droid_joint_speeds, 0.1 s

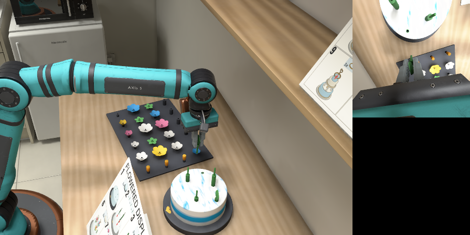R joints 3 16 78 0 85 -107, 824 -37 169, 0 0 -100, -97 -24 0, 11. Camera 670 -948 982, 7 79 -61, 100 -8 1

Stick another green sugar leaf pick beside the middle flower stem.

[0.18, 0.05, 0.00, 0.01, -0.09, -0.16, 0.92]
